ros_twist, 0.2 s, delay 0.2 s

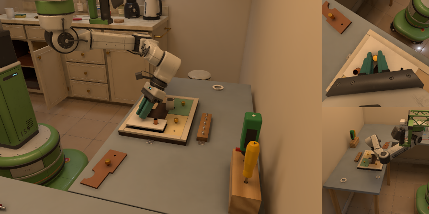R 707 -96 62, -40 -39 -83, -71 71 0, 17. Base. Camera 1011 -892 560, -24 84 -48, 96 27 0

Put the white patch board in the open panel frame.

twist: {linear: {x: -0.007, y: -0.002, z: -0.027}, angular: {x: 0.00, y: 0.00, z: 0.00}}
gripper: {position: 0.000}
cmd_vel: {linear: {x: 0.000, y: 0.000}, angular: {z: 0.00}}
